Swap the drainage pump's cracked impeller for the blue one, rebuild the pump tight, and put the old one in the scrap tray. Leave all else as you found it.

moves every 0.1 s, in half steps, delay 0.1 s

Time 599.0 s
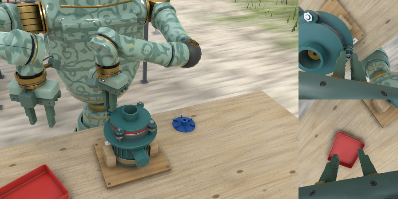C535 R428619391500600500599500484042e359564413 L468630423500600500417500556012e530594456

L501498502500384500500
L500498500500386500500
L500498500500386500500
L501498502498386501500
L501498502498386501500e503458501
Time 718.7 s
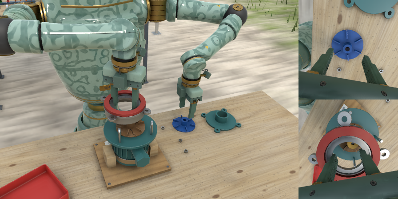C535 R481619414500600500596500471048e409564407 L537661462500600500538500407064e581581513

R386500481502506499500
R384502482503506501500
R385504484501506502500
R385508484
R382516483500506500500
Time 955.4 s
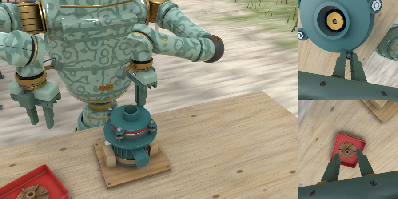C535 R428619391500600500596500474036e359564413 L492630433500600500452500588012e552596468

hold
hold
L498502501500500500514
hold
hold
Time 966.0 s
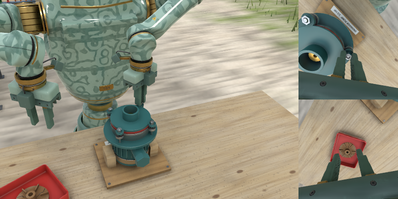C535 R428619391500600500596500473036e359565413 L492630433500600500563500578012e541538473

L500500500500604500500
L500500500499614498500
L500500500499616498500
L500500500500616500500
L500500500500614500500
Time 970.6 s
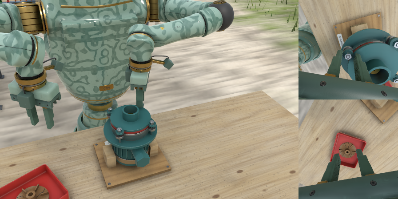C535 R428619391500600500596500473036e359564413 L492630432500600500490500401026e554566469

L499500503501388502500
L500500500501386502500
L500498500500384500500
L500498500500386500500
L501498502499388503500
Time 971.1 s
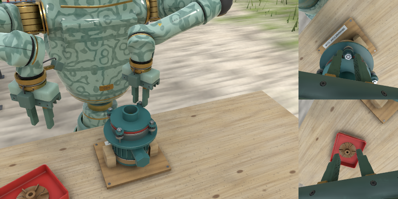C535 R428619391500600500596500473036e359564413 L492631433500600500589500455026e550554470

L501498502499386503500
L499498503501388502500
L498498501501388502500
L500498500500394500500
L501498502500434500500
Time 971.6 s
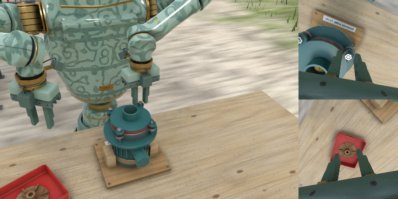C535 R428619391500600500596500473036e359564413 L492630433500600500587500549026e543542472

hold
hold
L500500500
L500500500500500500474
hold
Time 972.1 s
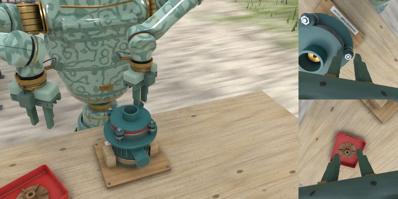C535 R428619391500600500596500474036e359564413 L492630433500600500561500579026e541539472

L498500501498508501500
L498500501500550500500
L498500501500592500500
L498500501500610500500
L498500501500614500500
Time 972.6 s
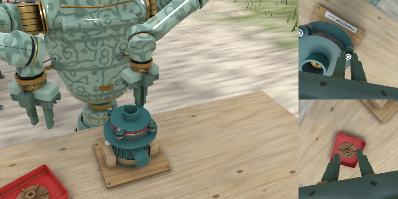C535 R428619391500600500596500473036e359564413 L492630433500600500585500553012e544543472

L498500501499614498500
L498500501499616498500
L498500501500614500500
L500500500500614500500
L500500500499616498500
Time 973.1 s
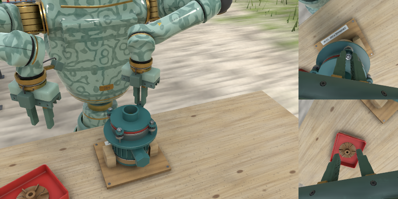C535 R428619391500600500596500473036e359564413 L492630433500600500587500450012e551555470

L500500500499614498500
L498500501499616498500
L498500501499616498500
L498500501499612498500
L500500500499614498500
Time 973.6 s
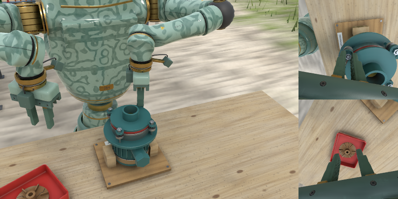C535 R428619391500600500596500473036e359564413 L492631433500600500495500400012e554567469

L500500500500614500500
L500500500500614500500e501550497
L498500501499614498500
L498500501499616498500
L498500501499616498500
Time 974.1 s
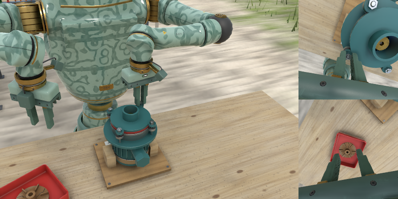C535 R428619391500600500596500473036e359564413 L492631433500600500409500458012e555579468

L498500501500614500500
L498500501500614500500e491548499
L498500501499614498500
L498500501499616498500
L498500501499606498500e487542498
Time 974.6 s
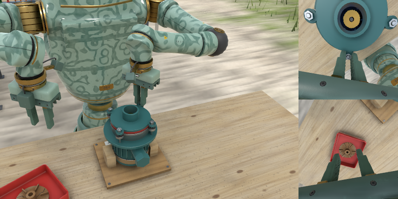C535 R428619391500600500596500473036e359564413 L492631433500600500422500562012e553591468

L498500501500564500500
L498500501500524500500
hold
hold
L498500501500498500514
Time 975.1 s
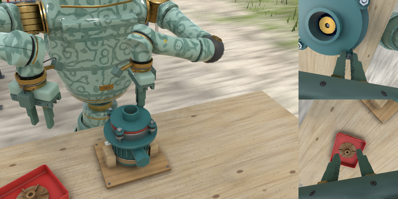C535 R428619391500600500596500474036e359564413 L492631432500600500462500593012e552596468

hold
hold
hold
L501500502500492500500
L501500502500454500500
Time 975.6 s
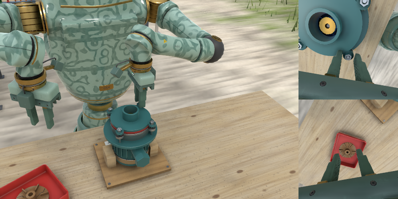C535 R428619391500600500596500473036e359564413 L492631432500600500461500592026e551596468

L501498502498414501500
L501498502499394503500
L501498502501390502500e509464501
L500498500501390502500
L500500500499390503500
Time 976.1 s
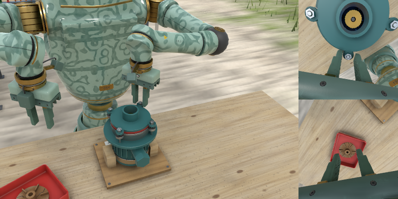C535 R428619391500600500596500473036e359564413 L492631433500600500408500540026e554588468

L501498502498392501500
L501498502500392500500
L498498501501392502500
L498498501501392502500
L500498500501390502500e499464503
